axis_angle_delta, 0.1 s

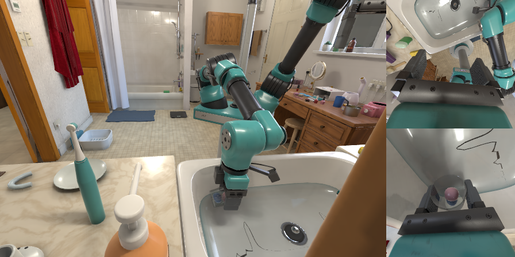R 754 163 814, 1 -2 -100, 88 47 0, 56. L 647 368 1214, 0 0 -100, 0 -100 0, 94. Camera 1130 218 1199, -82 -38 -44, -44 90 4

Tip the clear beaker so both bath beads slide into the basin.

right position: 0.1 -0.1 -0.7; rotation: -0.88 -0.48 0.00 9.5; gripper: 5.1
left position: 0.0 0.0 0.0
